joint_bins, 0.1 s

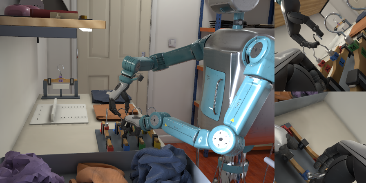R joints 65 45 -69 107 56 -81 46, 465 -195 164, -30 -6 -95, 93 19 -30, 21, tips 14 28 124, 23 65 125, 6 65 125. L joints 25 9 -55 90 10 -28 13, 456 -110 85, 34 -38 -86, -57 64 -51, 0, tips 21 -45 80, 17 -51 125, 6 -43 75. Torso joints 375. Base. Camera 600 1128 548, -15 -97 -21, -99 14 4

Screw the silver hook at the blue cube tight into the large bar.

125 122 131 128 120 110 169 56 128 128 128 128 128 128 128 128 128 128 128 128 128 128 128 128 0 128 128 128 128 128 128 128 128 128 128 128 128 128
